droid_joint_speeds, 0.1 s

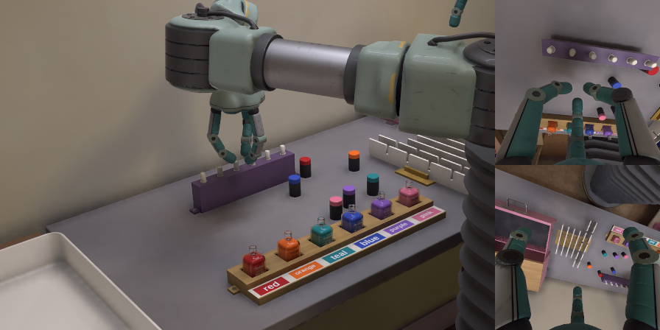R joints 108 32 -80 107 -117 131 121, 433 -130 300, 0 0 -100, 0 100 0, 142, tips 0 -82 147, 71 41 147, -71 41 147. L joints 95 44 -100 81 -116 101 -36, 568 310 110, 0 -1 -100, 76 -65 0, 21, tips 0 19 146, 16 -9 146, -16 -9 146. Torso joints 308. Base. Camera -531 749 616, 85 -34 -41, -40 -91 -6

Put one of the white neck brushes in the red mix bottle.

[0.00, 0.00, 0.00, 0.00, 0.00, 0.00, 0.00, 0.00, 0.000, 0.000, 0.000, 0.000, 0.000, 0.000, 0.000, 0.000, 0.000, -0.07, -0.14, -0.05, -0.83, 0.11, -0.06, -0.62, 0.85, 0.000, 0.000, 0.000, 0.000, 0.000, 0.000, 0.000, 0.000, 0.000, 0.000, 0.000, 0.000, 0.00]
